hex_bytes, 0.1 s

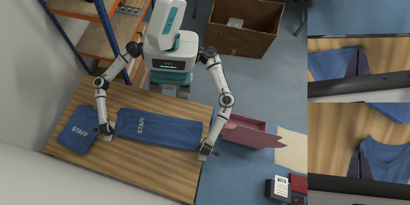R -368 1361 362, 2 99 13, 20 -13 97, 4. L 243 1361 234, 2 99 13, -20 13 -97, 4. Base. Camera 1397, -5 91 41, 100 6 0

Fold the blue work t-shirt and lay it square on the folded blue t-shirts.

7FE7DD8297ED7F67FFFB27FE828828800800800F8D800800800
